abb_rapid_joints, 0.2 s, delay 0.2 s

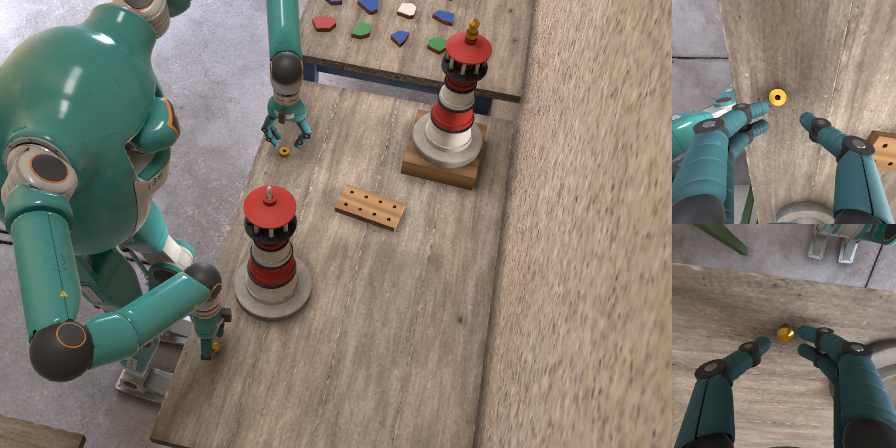R joints 74 80 -87 129 73 -65 -31, 333 -277 49, 0 0 -100, -18 98 0, 30, tips 0 -24 145, 12 23 146, -12 23 147. L joints 94 80 -108 129 -102 58 69, 340 272 68, 0 0 -100, 100 -3 0, 34, tips 0 26 146, 12 -25 147, -12 -25 147. Torso joints 468. Base. Camera 683 -942 1504, -10 57 -82, 97 23 4
T_ROB_R: MoveAbsJ [73.9,80.5,-86.9,128.8,72.7,-65.4,-31.4], vmax, fine, tool0;
T_ROB_R: g_MoveTo 29.6;
T_ROB_R: Set_thumb [0.0,-23.8,145.3];
T_ROB_R: Set_index [11.5,22.7,146.5];
T_ROB_R: Set_middle [-11.5,23.0,146.7];
T_ROB_L: MoveAbsJ [94.3,79.8,-107.7,128.9,-102.4,57.6,68.9], vmax, fine, tool0;
T_ROB_L: g_MoveTo 34.1;
T_ROB_L: Set_thumb [0.0,26.4,145.8];
T_ROB_L: Set_index [11.5,-24.9,146.8];
T_ROB_L: Set_middle [-11.5,-24.8,147.0];
Set_torso [468.0];
Set_base [0.0,0.0,0.0];

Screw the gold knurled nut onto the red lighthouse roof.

T_ROB_R: g_MoveTo 29.3;
T_ROB_R: Set_thumb [0.0,-23.9,145.2];
T_ROB_R: Set_index [11.5,22.8,146.4];
T_ROB_R: Set_middle [-11.5,23.1,146.7];
T_ROB_L: MoveAbsJ [90.8,79.2,-109.6,128.3,-107.9,54.7,72.1], vmax, fine, tool0;
T_ROB_L: g_MoveTo 34.4;
T_ROB_L: Set_index [11.5,-25.0,146.7];
Set_base [0.1,0.0,0.0];
